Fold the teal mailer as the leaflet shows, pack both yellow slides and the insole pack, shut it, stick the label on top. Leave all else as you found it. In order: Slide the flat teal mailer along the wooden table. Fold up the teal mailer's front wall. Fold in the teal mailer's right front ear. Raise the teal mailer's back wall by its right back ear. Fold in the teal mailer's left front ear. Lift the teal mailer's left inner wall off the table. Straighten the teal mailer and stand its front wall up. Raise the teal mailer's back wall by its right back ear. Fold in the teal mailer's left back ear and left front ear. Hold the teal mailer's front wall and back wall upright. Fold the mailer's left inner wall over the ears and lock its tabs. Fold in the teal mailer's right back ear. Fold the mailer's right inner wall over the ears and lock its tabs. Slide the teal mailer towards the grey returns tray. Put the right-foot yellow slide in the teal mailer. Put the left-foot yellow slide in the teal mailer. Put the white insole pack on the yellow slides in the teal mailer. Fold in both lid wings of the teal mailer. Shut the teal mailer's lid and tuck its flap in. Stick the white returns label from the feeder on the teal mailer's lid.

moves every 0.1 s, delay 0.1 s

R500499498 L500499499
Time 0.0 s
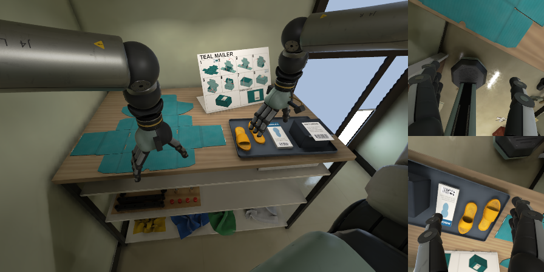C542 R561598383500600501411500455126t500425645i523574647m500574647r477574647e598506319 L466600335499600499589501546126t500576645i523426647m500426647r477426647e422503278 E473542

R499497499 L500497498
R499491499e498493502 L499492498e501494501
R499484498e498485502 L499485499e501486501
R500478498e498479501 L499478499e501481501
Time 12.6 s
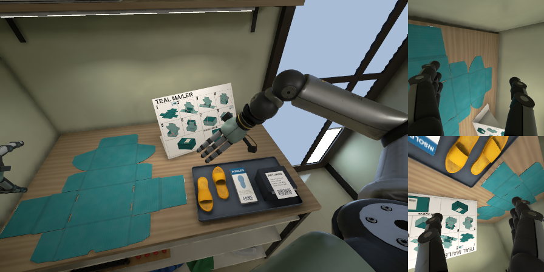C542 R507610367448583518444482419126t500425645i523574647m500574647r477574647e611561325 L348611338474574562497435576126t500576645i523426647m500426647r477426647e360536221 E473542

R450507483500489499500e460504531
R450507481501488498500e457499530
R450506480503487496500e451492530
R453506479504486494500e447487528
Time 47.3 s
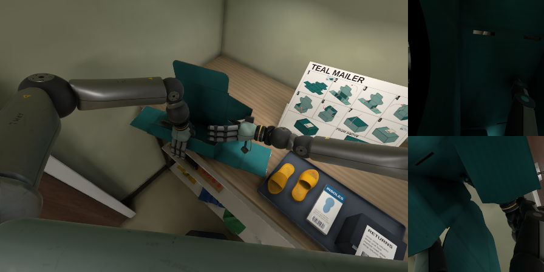C554 R514633365411518541455463419126t500426644i523579643m500580643r477580643e622577288 L477661361502599514540486591126t500576645i523426646m500426647r477426647e412565327 E506554

R500510503 Lt500495502
R500512502t500499500
R499512500t500499499
R499513499t500499499
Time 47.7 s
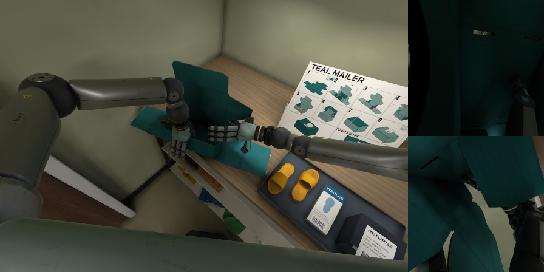C554 R514635367410518541455463419126t500424644i523579643m500580643r477580643e621578289 L478661361502599514540486591126t500576645i523426646m500426647r477426647e412565327 E506554

R498512498t500498499 Lt500496503
hold
hold
Lt500495502
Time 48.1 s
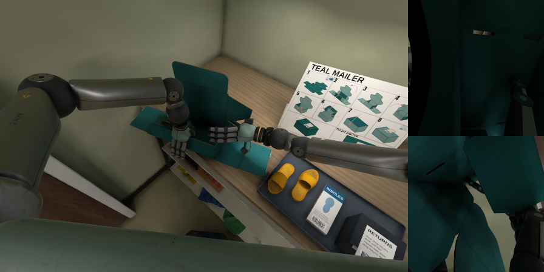C554 R514637367410518540456463418126t500422643i523581643m500580643r477580643e620579289 L477661361502599514540486591126t500576645i523426646m500426647r477426647e412565328 E506554

Ri500498501
R498509498 Lt500495501
R498510498i500497502
R497511497t500500499
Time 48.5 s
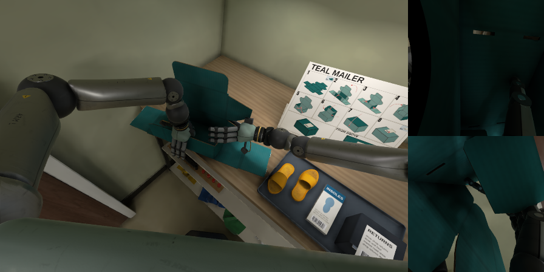C554 R515637367410519540456463419126t500421643i523582642m500580643r477580643e620579289 L477661361502599515540486590126t500575645i523426646m500426647r477426647e412565327 E506554

R497511497t500499499i500496502 Lt500496501
R497512497i500495502
hold
Ri500495503
Ri500495503
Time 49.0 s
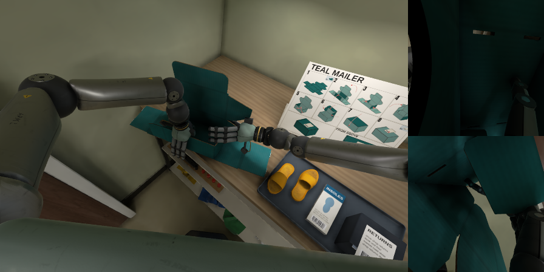C554 R514638368410519540455462419126t500421642i523582642m500580643r477580643e620579289 L477662361502599514540487591126t500576644i523426646m500426647r477426647e412565328 E506554

Ri500494503 Lt500495502
hold
Rt500500501i500493503
R499500500500500500500 Lt500495503
R498501498501500501500
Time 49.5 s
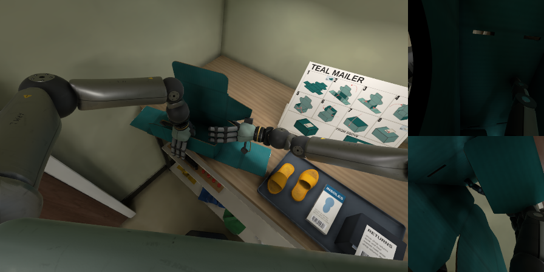C554 R514638367410519540455461419126t500420642i523581643m500580643r477580643e620579289 L477662361502599514540487591126t500576644i523426646m500426647r477426647e412565328 E506554

R496501497503501503500i500495502
R497497496i500501500
R499495498i500502499
R498496499t500500499i500504499
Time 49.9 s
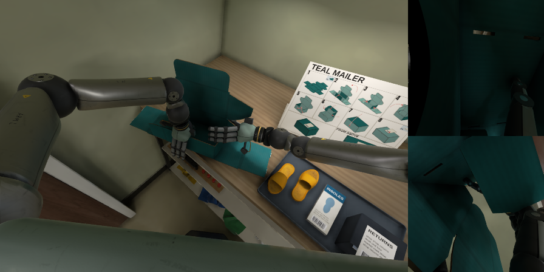C554 R514637366410519540456461419126t500420643i523576645m500580643r477580643e620579288 L478661361502599514540486590126t500576645i523426646m500426647r477426647e412565327 E506554

Ri500503499
Rt500499499i500502499
R499500500
R500500501
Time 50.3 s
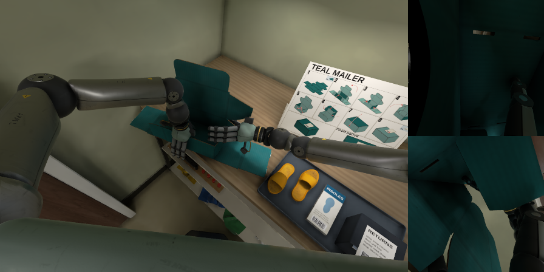C554 R514636366410518540456462419126t500420642i523579644m500580643r477580643e621579288 L478661361502599514540486590126t500576645i523426646m500426647r477426647e412565327 E506554

R501499503
R501500504
R500503502t500501501 Lt500495502
R500507500
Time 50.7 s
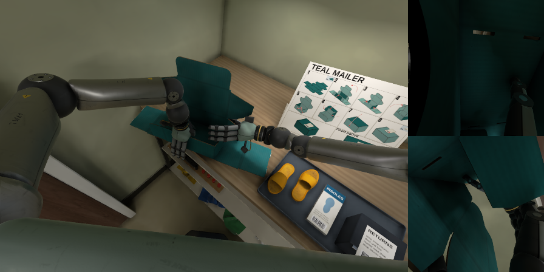C554 R515636367410518540456462419126t500419642i523580643m500580643r477580643e621579288 L478661361502599514540486590126t500576645i523426646m500426647r477426647e412565327 E506554

R499509500
R499509500
hold
hold
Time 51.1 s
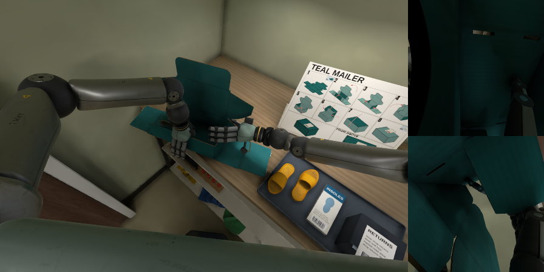C554 R515638368410518540456461419126t500420642i523581642m500580643r477580643e620580289 L478661361502599514540486590126t500576645i523426646m500426647r477426647e412565327 E506554

hold
R499505500i500498501
R499507500
R499509499t500499500i500497502
R499509499t500499499i500496502 Lt500495501
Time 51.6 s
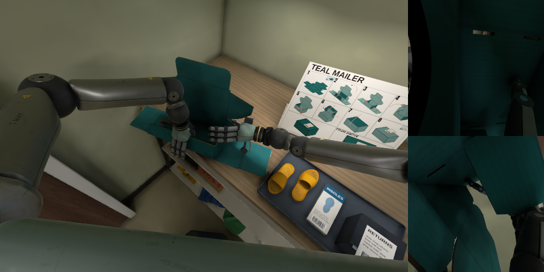C554 R514638368410518540456461419126t500420643i523583642m500580643r477580643e619581289 L478661361502599514540486591126t500576645i523426646m500426647r477426647e412565327 E506554

R499510499i500494503
hold
R500510498t500499499i500492504 Lt500495502
Ri500491504
